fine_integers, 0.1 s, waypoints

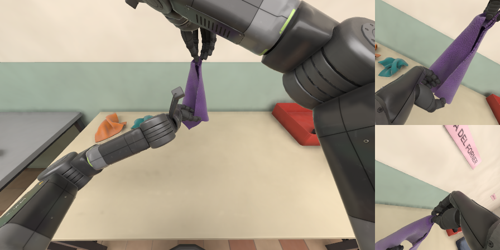R 577 -31 456, 33 -20 -92, 79 -48 38, 0, tips 13 39 125, 23 51 126, 2 50 126, -13 47 122, -28 49 109. L 540 -28 251, 45 -76 -47, -86 -50 0, 38, tips 15 -20 125, 21 -73 125, 4 -73 126, -12 -74 122, -27 -76 109. Base. Head 0 34. Camera 126 1 539, 77 0 -64, 0 -100 0
57708,-3105,45587,24295,13659,2710,0,1310,3891,12471,2279,5050,12576,155,4973,12583,-1273,4690,12160,-2754,4895,10934,54009,-2788,25053,20177,-11594,12153,3797,1465,-2016,12458,2108,-7301,12514,405,-7326,12571,-1245,-7417,12187,-2745,-7583,10916,0,0,0,-9,6010

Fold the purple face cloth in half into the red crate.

57688,-3053,45617,24294,13660,2711,0,1982,7491,10656,1798,2902,11488,481,4001,12012,-1273,4686,12161,-2703,4889,10920,54018,-3835,25229,20185,-11597,12152,3824,1476,-1986,12463,2105,-7305,12554,406,-7278,12478,-1248,-7424,12186,-2736,-7652,10917,-30,-36,-4,-21,6009
